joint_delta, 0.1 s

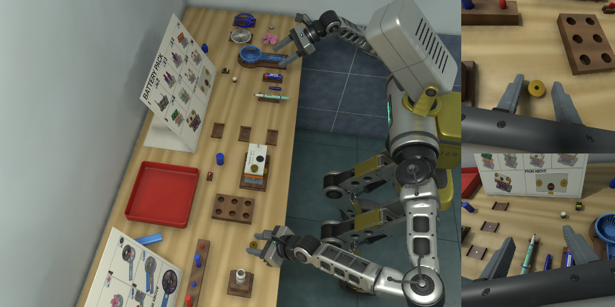R joints 10 56 13 129 -114 74 9, 458 -300 171, 76 31 -57, 38 -93 0, 72. L joints 59 92 -81 116 -113 23 17, 453 370 25, 69 -24 -68, -33 -94 0, 42. Torso joints 330. Base. Camera 428 859 1224, 10 -55 -83, -99 -17 -1

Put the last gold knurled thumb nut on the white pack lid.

L494497493496480486513500 B500500500
